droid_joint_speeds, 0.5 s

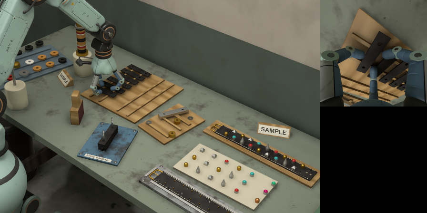R joints 8 18 109 2 42 -14, 432 -65 18, -1 0 -100, 100 7 -1, 41, tips 0 -29 132, 25 14 132, -24 14 132. Torso joints 147. Base. Camera -756 -1235 1133, 65 49 -58, 62 -78 2

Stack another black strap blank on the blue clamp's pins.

[0.00, 0.00, 0.03, 0.00, -0.03, -0.01, 0.81, 0.000, 0.007, 0.000, -0.015, -0.009, -0.001, 0.013, -0.009, 0.000, 0.000, 0.000, 0.000, 0.000]
